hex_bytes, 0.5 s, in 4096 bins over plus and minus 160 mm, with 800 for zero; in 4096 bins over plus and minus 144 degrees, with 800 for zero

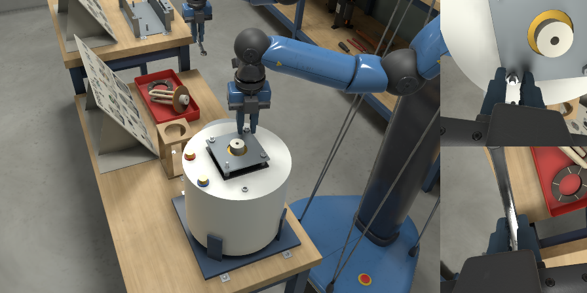R -71 761 1352, 0 100 0, -97 0 -25, 13. L 71 684 783, 0 100 0, -100 0 -8, 21. Base. Camera 1691, 1 69 72, 100 -1 0

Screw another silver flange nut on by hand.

800800800800800800FFB8067FD7FF801800685FFF800800800
